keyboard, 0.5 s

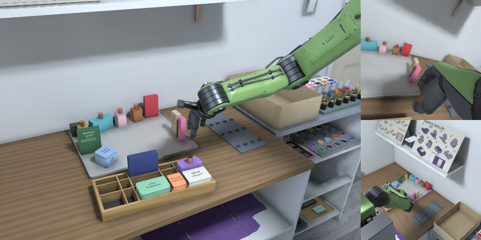R 50 545 920, -17 98 11, 3 -10 99, 38, tips 15 22 124, 23 74 125, 6 75 125, -10 40 66. Base. Camera 662, 1 48 88, 100 -2 0

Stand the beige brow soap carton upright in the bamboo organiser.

> a30 r5 w78 i3 e29 j1 x8 thumb 0 1 0 index 0 -2 0 middle 0 -3 0
